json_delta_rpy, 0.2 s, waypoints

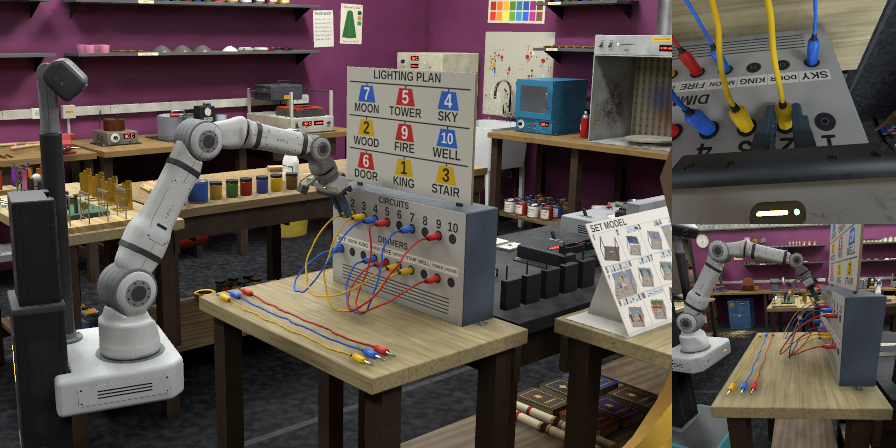R 722 183 1081, 47 12 -87, -24 97 0, 16. Base. Camera -300 -2013 1587, 40 89 -22, 91 -41 0

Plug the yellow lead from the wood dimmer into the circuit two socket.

{"arm": {"position": {"x": -2.3, "y": -0.9, "z": 0.7}, "rotation": {"roll": 0.3, "pitch": -1.1, "yaw": 0.6}, "grip": 0.00}, "base": {"forward": -0.2, "left": 0.0, "turn_left": 0.0}}
